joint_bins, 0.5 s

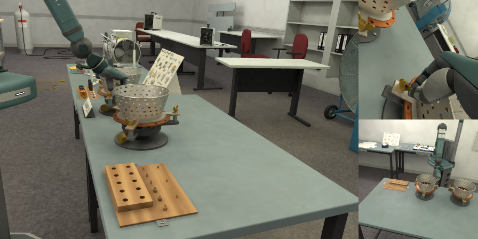R joints -50 21 133 -17 -16, 365 373 126, 22 -1 -98, 45 89 9, 0, tips 15 37 124, 17 53 126, 6 45 62. Torso joints 640. Base. Camera 1071 -599 459, -40 86 -32, 90 44 5

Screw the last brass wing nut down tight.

130 127 137 117 138 69 128 113 128 127 145 127 128 128 133 128 128 128 128
